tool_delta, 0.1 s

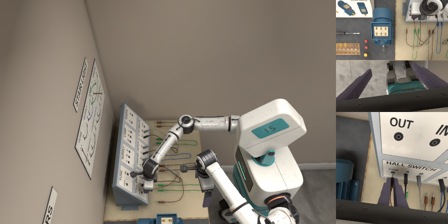R -155 1512 713, -16 99 -1, -3 0 100, 10. L 121 1198 562, 0 100 0, -17 0 99, 128. Base. Camera 2427, -2 76 65, 100 2 0

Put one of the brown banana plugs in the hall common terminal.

R508500506500500500490 B500500500
